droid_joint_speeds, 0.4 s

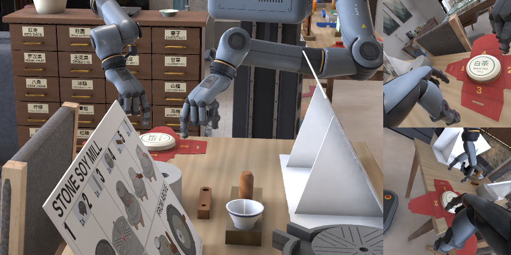R joints -5 74 -25 127 72 -46 -22, 410 -253 48, -5 -5 -100, 52 85 -6, 51, tips 17 1 124, 28 92 125, 6 44 75, -13 40 67. L joints 28 27 -58 110 16 -74 44, 494 -28 69, -6 3 -100, -89 45 6, 50, tips 17 -2 124, 28 -92 125, 6 -44 75, -13 -40 67. Torso joints 683. Base. Camera 1903 438 555, -90 -31 -31, -33 94 1

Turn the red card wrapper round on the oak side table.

[-0.32, -0.05, 0.09, 0.06, -0.56, 0.13, 0.65, 0.48, 0.000, 0.000, 0.000, 0.000, 0.000, 0.000, 0.000, 0.000, 0.000, 0.000, 0.000, 0.000, 0.05, -0.04, -0.12, -0.21, 0.04, 0.21, -0.08, 0.48, 0.000, 0.000, 0.000, 0.000, 0.000, 0.000, 0.000, 0.000, 0.000, 0.000, 0.000, 0.000, -0.001, 0.000, 0.000, 0.000]
